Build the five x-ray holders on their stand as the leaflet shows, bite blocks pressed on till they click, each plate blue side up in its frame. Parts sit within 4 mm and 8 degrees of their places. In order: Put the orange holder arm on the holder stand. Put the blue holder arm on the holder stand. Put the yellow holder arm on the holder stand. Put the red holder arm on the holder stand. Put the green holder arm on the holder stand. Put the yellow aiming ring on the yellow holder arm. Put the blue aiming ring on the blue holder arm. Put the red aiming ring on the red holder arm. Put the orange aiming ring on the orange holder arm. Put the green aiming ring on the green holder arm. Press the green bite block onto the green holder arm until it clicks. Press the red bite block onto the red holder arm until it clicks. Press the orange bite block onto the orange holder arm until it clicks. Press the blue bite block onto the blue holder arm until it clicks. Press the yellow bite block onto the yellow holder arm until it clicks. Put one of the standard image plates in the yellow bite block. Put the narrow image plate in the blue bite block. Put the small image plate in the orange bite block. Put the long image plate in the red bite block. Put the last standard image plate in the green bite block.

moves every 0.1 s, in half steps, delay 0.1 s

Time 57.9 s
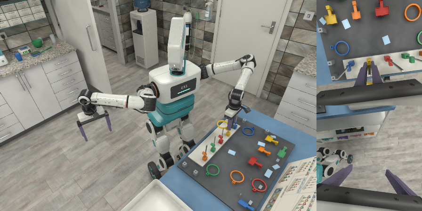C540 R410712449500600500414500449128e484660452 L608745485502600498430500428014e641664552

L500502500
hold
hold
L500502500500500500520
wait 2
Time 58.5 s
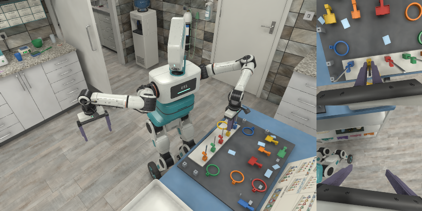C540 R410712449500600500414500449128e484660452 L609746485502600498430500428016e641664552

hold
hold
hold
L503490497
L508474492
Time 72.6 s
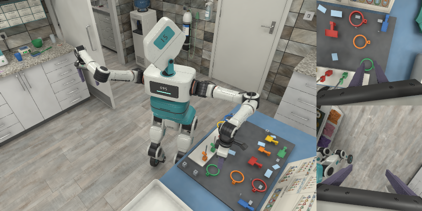C540 R363712583500600500408500540128e409660526 L582741411501600499470499405034e623680474

L598540444498418500500
L597540441498422500500
L594538443500428500500
L585534448498440500500
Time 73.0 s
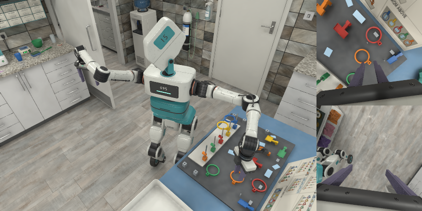C540 R363712583500600500408500540128e409660526 L604750398500600500531500405034e620683470

L571528455498452500500
L547520468498468500500
L526512479498484500500
L511504488498494500500
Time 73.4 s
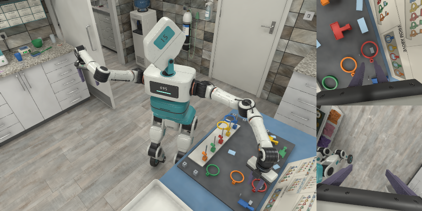C540 R363712583500600500408500540128e409660526 L617756391500600501559501419034e615685465

hold
hold
hold
hold
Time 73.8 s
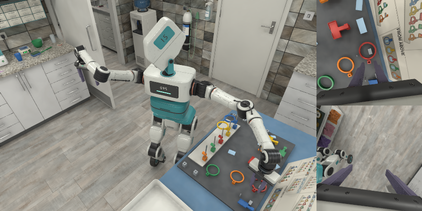C540 R363712583500600500408500540128e409660526 L618756390500600500561500421034e614686464

hold
L500510500
L498520500
L498530500
L498532500
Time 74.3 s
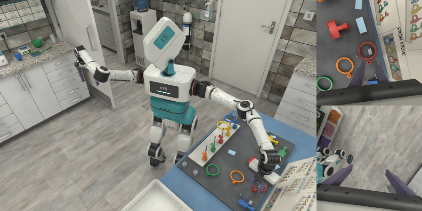C540 R363712583500600500408500540128e409660526 L618759389500600500561500421034e614687464

L500526500
L500518500e498500500
hold
hold
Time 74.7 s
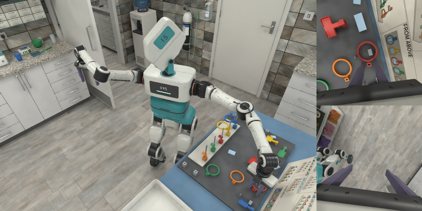C540 R363712583500600500408500540128e409660526 L618764389500600500561500421034e614688464

hold
hold
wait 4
L500500500500500498466
hold
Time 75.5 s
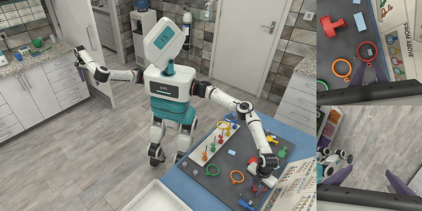C540 R363712583500600500408500540128e409660526 L618764389500600500561500421034e614688464

hold
hold
hold
hold
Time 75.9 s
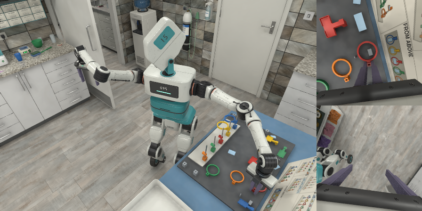C540 R363712583500600500408500540128e409660526 L618764389501600500561500421014e614688464

L500490500
L500476500
L500452502
L497422503
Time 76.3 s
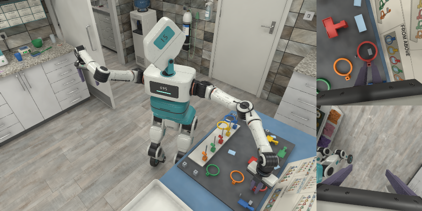C540 R363712583500600500408500540128e409660526 L618758389501600500561500421014e614686464

L491404510500492500500
L481400520500478500500
L469406534500468500500
L456418547500462500500
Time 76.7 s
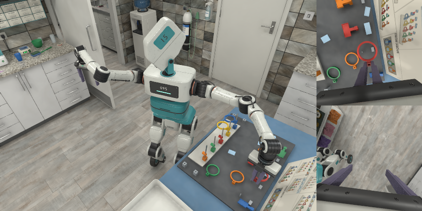C540 R363712583500600500408500540128e409660526 L614737394501600499572499430014e618678469

L443436558500456500500
L432456568502454500500e532490537
L426472575502452500500
L423482578502450500500
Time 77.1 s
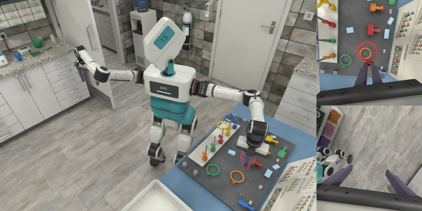C540 R363712583500600500408500540128e409660526 L600726408502600498591497459014e625677477

L423488578501448502500
L423490578501448502500
L423490578501450502500
L421490578501450502500e502490507
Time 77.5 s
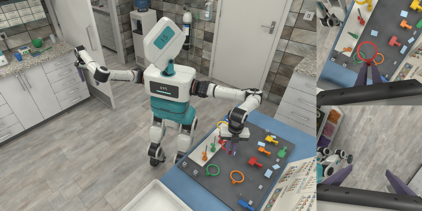C540 R363712583500600500408500540128e409660526 L584723425502600498600498497014e629678481

L421490578501452502500
L421490578501454502500
L424492576501458502500
L430492569501464502500
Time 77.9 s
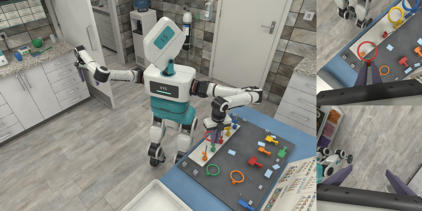C540 R363712583500600500408500540128e409660526 L567721441502600497595499531014e628675481

L443494556502474500500e483470494
L462496538502484500500e486474497
L478498521501490502500
hold
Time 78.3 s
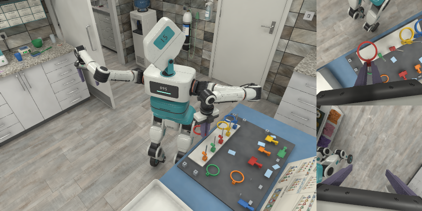C540 R363712583500600500408500540128e409660526 L559720450503600497589499545014e625670480

L498500501
hold
hold
B500500504
B500500517
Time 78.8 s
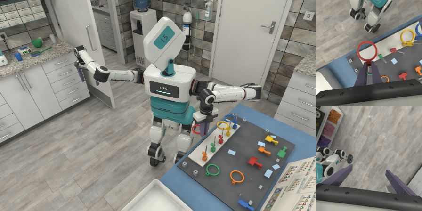C540 R363712583500600500408500540128e409660526 L558720450502600498589499545014e625670480

B500500534
R501498496 L502500500 B500500549
B500500560
R500500498 L502500500 B500500565
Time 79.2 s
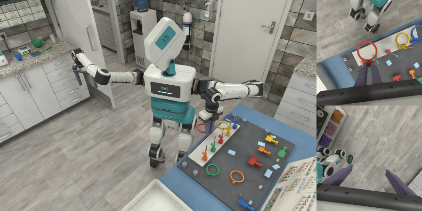C540 R362712564500600500404500529128e416660510 L571720456502600498584499555014e635670496

B500500563
B500500556
B500500545
B500500530
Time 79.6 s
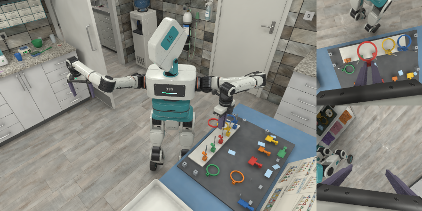C540 R363712538500600500401500513128e424660496 L588720466502600498573500568014e644670513

hold
R497500503 L496500499
hold
hold
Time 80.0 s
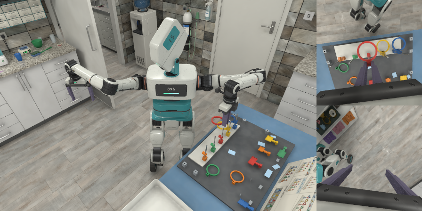C540 R365712531500600500400500507128e427660492 L593720470503600498570499572014e646670519

hold
L500508500
L500518500
L502524500500500502500
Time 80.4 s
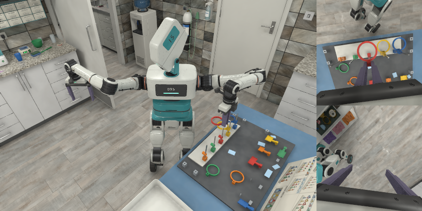C540 R365712531500600500400500507128e427660492 L593721470503600498570499572014e646671519

L501524502
L501524502
L500524500
L500530498
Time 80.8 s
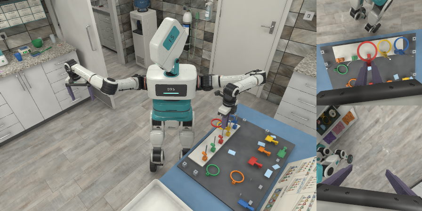C540 R365712531500600500400500507128e427660492 L593726470502600498570500572014e647673520

L502536499
L502550500
L500564500
L500560498
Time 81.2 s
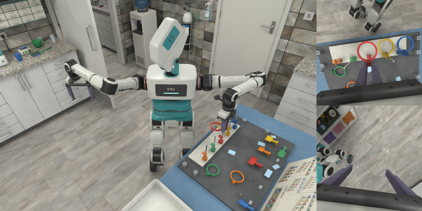C540 R365712531500600500400500507128e427660492 L593736470502600498570500572014e649678520

L502550499
L502534500
L500520500
L500510500
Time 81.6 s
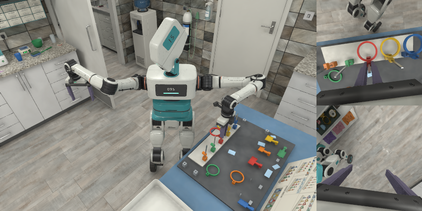C540 R365712531500600500400500507128e427660492 L594746470502600498570500572014e649680520

L500504500
hold
hold
L500504500500500498520
hold
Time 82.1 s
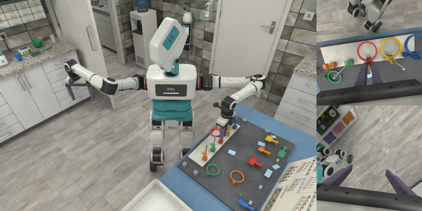C540 R365712531500600500400500507128e427660492 L593746470502600498570500572014e649680520

hold
hold
hold
hold
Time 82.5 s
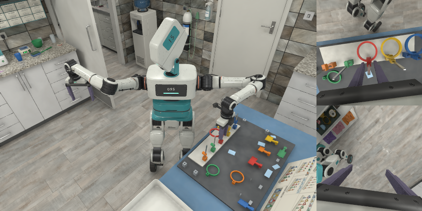C540 R365712531500600500400500507128e427660492 L593747470502600498570500572034e649680519

L508494494
L519488482
L531484456500510500500
L543480424500528500500
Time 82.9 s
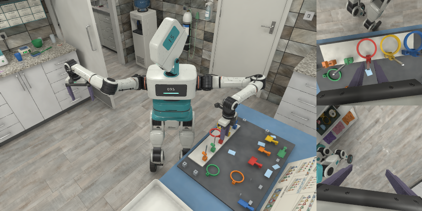C540 R365712531500600500400500507128e427660492 L597745465502600498572500570034e649680519

L539488400500548500500
L520506385500568500500
L499522376500582500500
L486530373500590500500
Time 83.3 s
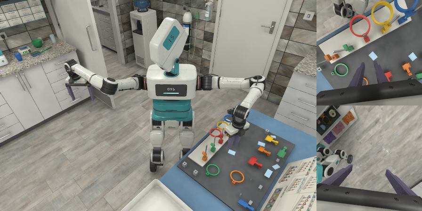C540 R365712531500600500400500507128e427660492 L602745441501600499596500529034e641676505

L481534374500592500500e426496406
L477534375498592500500
L477532381498584500500
L481530392500570500500
